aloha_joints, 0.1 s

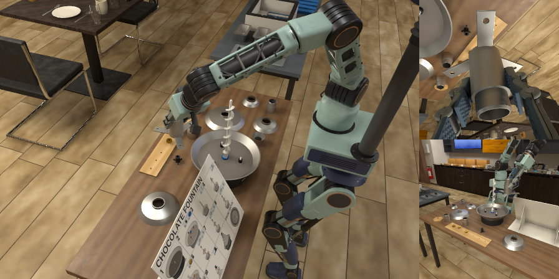R joints -68 34 -29 85 -21 61 91, 518 305 1087, 44 -35 -83, 62 79 0, 48. Torso joints 376. Base. Camera 166 1033 1777, 22 -69 -69, -94 -34 4
[-1.180, 0.585, -0.505, 1.490, -0.364, 1.064, 1.591, 0.35, 0.376, 0.000, 0.000, 0.000]

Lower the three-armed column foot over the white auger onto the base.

[-1.189, 0.583, -0.542, 1.451, -0.340, 1.186, 1.684, 0.28, 0.376, 0.000, 0.000, 0.000]
